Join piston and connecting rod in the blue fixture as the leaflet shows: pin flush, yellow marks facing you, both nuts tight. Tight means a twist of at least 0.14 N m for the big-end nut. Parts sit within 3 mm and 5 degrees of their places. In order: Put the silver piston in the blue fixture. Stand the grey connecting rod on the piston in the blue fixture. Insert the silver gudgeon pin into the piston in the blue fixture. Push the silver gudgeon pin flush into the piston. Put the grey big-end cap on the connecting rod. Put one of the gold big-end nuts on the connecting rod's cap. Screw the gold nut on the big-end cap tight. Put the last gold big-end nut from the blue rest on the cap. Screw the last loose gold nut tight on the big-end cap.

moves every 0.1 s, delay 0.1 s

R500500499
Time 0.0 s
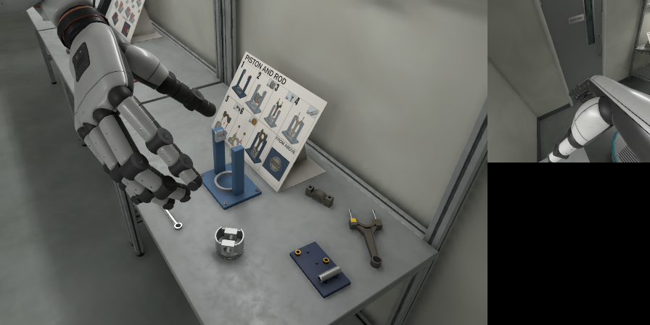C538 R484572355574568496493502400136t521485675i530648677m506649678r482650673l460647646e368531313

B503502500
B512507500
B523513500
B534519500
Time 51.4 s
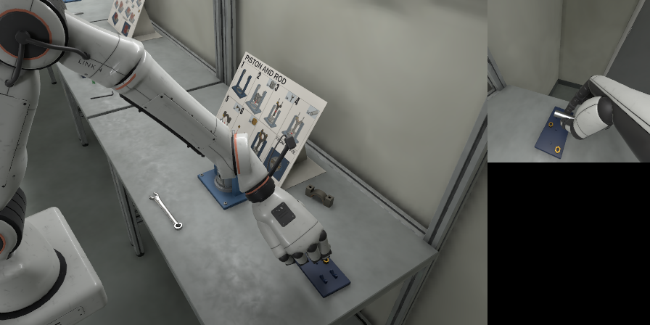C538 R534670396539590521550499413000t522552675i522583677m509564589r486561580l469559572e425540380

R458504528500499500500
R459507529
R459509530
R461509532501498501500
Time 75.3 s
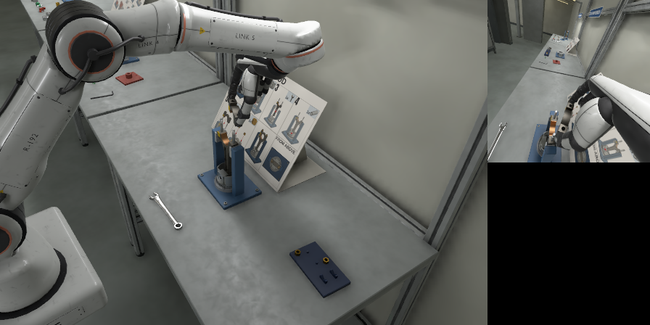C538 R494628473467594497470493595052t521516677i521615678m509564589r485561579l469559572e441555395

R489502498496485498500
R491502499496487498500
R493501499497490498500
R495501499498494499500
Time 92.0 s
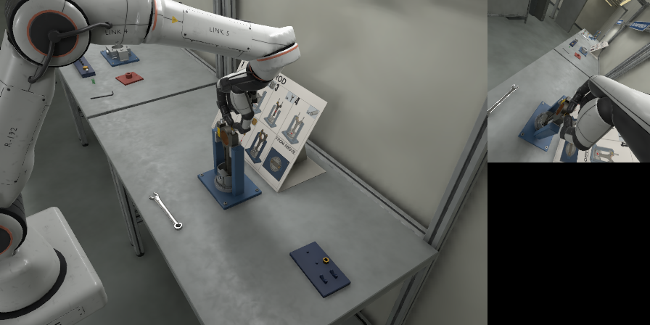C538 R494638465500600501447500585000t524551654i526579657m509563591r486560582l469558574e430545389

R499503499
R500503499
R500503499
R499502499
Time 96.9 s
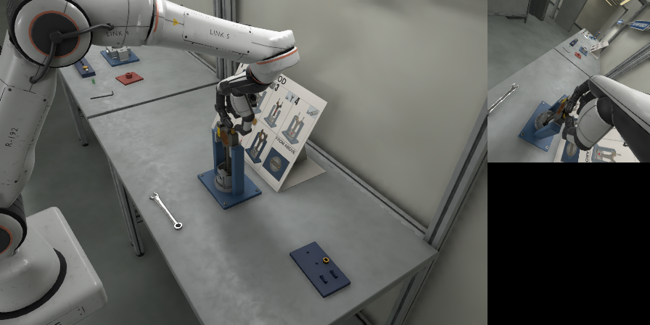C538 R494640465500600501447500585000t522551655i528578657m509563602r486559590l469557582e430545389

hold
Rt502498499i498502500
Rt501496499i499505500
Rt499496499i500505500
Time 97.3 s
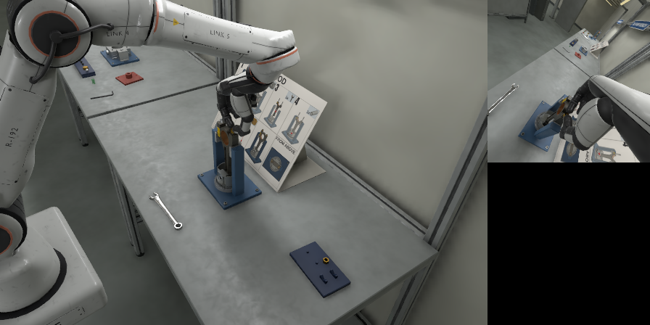C538 R494640465500600501447500585002t525548654i526581657m509563602r486559590l469557582e430545389

Rt495498500i505503500
Rt490502500i509499500
Rt488505500i511495500
Rt491506500i507494500
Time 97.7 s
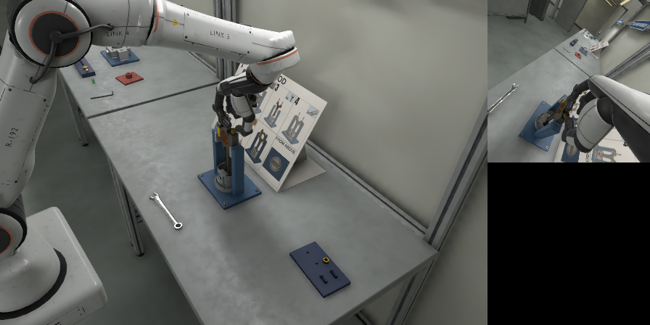C538 R494640465500600501447500585000t513551654i537580657m509563602r486559590l469557582e430545389

Rt498506500i502494499
Rt503506499i497494498
Rt505506499i495494498
Rt505503499
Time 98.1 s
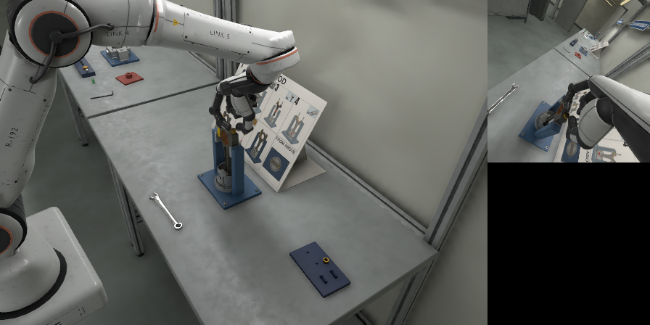C538 R494640465500600501447500585000t513556654i536575656m509563602r486559590l469557582e430545389

hold
Rt506503499i497496498
Rt506503498i496497497
Rt507503498i495497498
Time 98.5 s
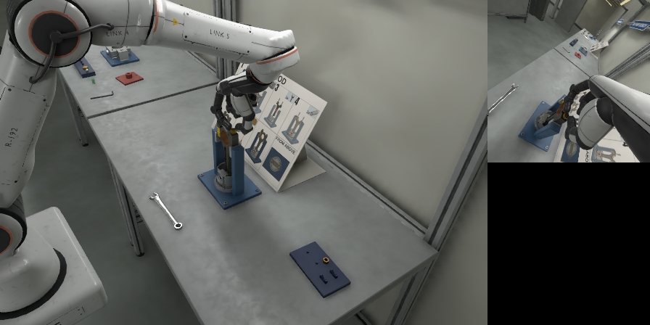C538 R494640465500600501447500585000t516553655i534577657m509563602r486559590l469557582e430545389

Rt507503497i495497497
Rt507503497i495497497
Rt507504497
Ri499496498
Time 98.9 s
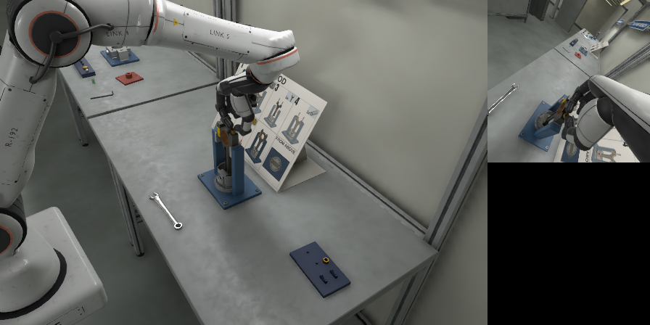C538 R494640465500600501447500585000t523551655i527578656m509563602r486559590l469557582e430545389

Rt503500499i499501500
Rt501497499i499504500
Rt501495500i499505500
R499500499t497496500i503504500
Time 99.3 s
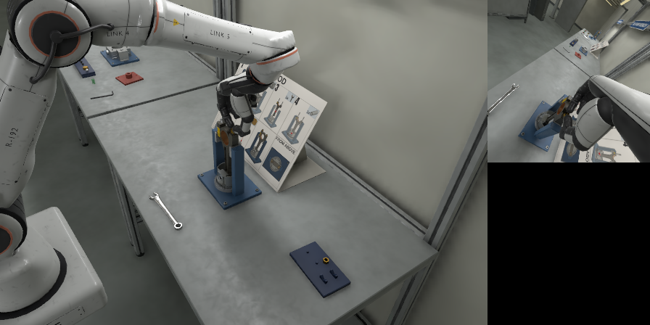C538 R494640465500600501447500585004t525547654i526583656m509563602r486559590l469557582e430545389

Rt492500500i508500500
Rt488504500i511496500
Rt489506500i509494500
Rt495506500i504494500
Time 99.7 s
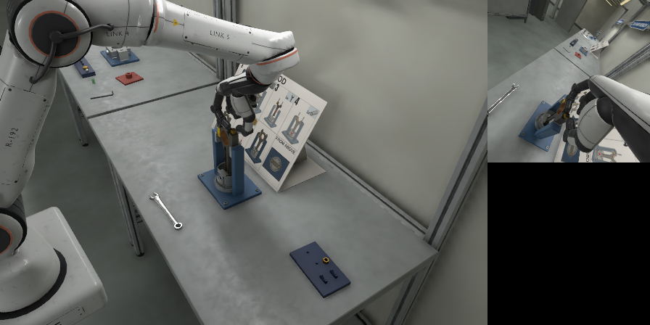C538 R494640465500600501447500585000t512552654i538578656m509563602r486559590l469557582e430545389

Rt501506499i499494499
Rt505507499i496494498
Rt506505500i496495499
Rt505503500i496497499
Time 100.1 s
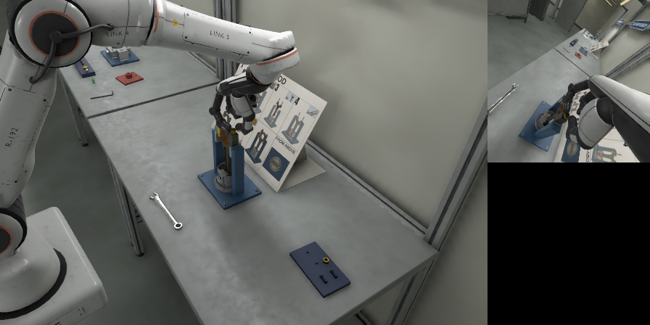C538 R494640465500600501447500585000t514555655i536575657m509563602r486559590l469557582e430545389

Ri496497498
Rt506502498i496497497
Rt507502498i496497497
Rt507503497i495497497
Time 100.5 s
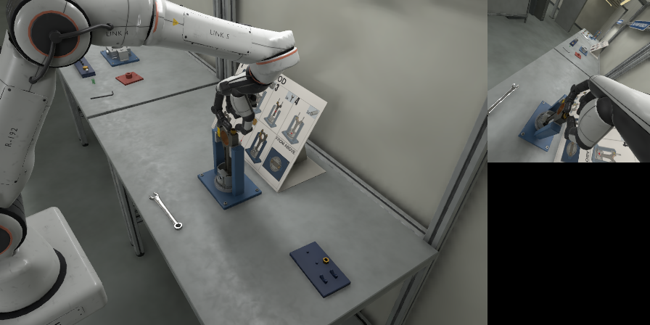C538 R494640465500600501447500585000t517553655i533577657m509563602r486559590l469557582e430545389

Rt507503497i495497497
Rt507504498i496497498
Rt506505498
Rt504500499i499501500
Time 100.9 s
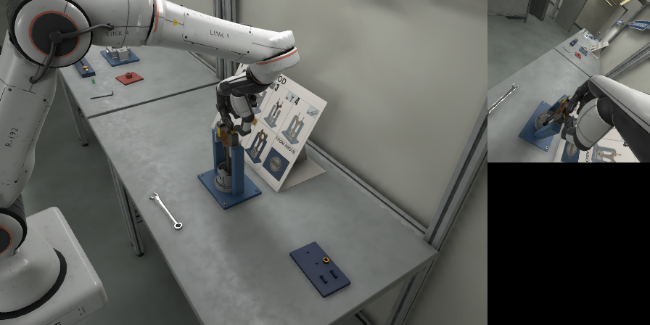C538 R494640465500600501447500585000t524551655i526578657m509563602r486559590l469557582e430545389

Rt502498499i499503500
Rt501495499i499505500
Rt499496500i501504500
Rt494499500i506502500
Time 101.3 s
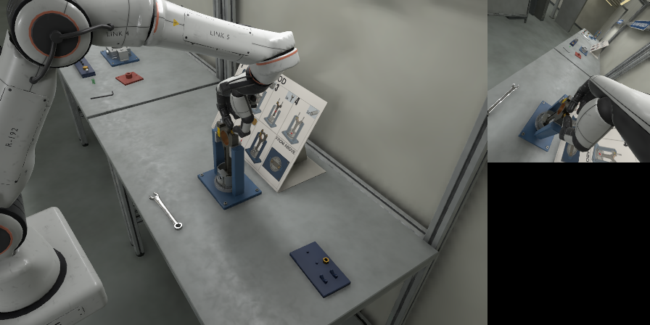C538 R494640465500600501447500585005t525547654i526583656m509563602r486559590l469557582e430545389

Rt489503500i510498500
Rt488506500i510495500
Rt492506500i506494500
Rt499506500i501494500
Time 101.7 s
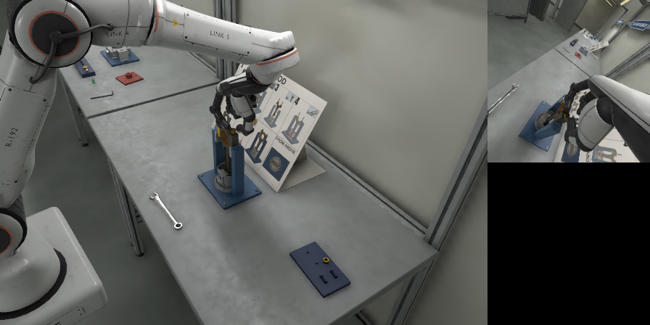C538 R494640465500600501447500585000t511553654i538578657m509563602r486559590l469557582e430545389

Rt504506499i497494498
Rt505506499i495494498
Rt505503500
Rt505503499
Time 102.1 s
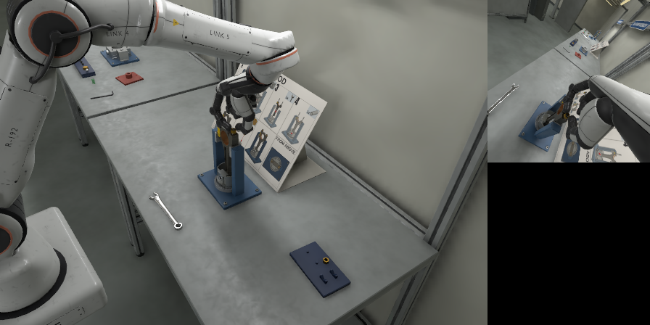C538 R494640465500600501447500585000t513555655i535576657m509563602r486559590l469557582e430545389

Rt506502498i497497497
Rt507502498i496497497
Rt507503498i495497497
Rt507503498i495497498
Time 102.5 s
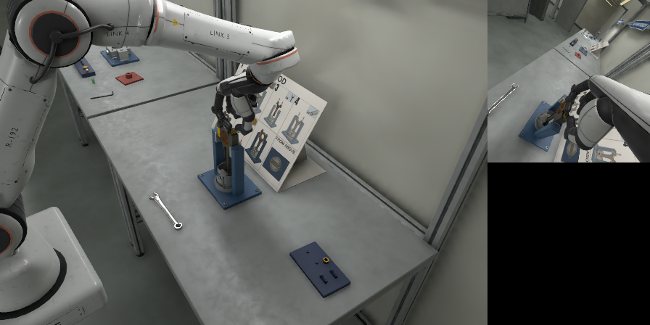C538 R494640465500600501447500585000t519552655i531578657m509563602r486559590l469557582e430545389

Rt507504498i495497498
Rt507504498
Rt506505497
Rt503499499i499502500
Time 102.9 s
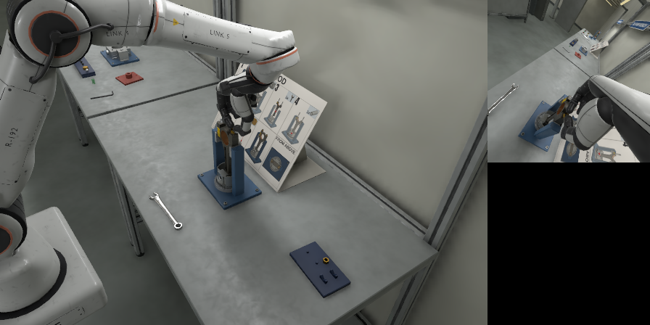C538 R494640465500600501447500585000t524551655i526578657m509563602r486559590l469557582e430545389

Rt501496499i499505500
Rt500495499
Rt496497500i504503500
Rt491501500i509499500
